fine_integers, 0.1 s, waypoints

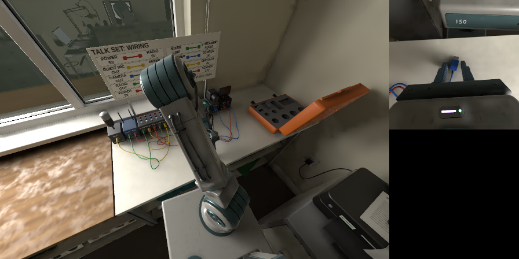R 314 -75 19, -50 -8 -86, -15 99 -1, 33. Base. Camera -2 125 639, 62 -21 -75, -32 -95 0
31381,-7519,1879,1961,-26039,655,3271,0,0,0

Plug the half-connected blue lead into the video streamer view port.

31414,-7489,1704,1844,-26164,667,3271,-20,-1,-6
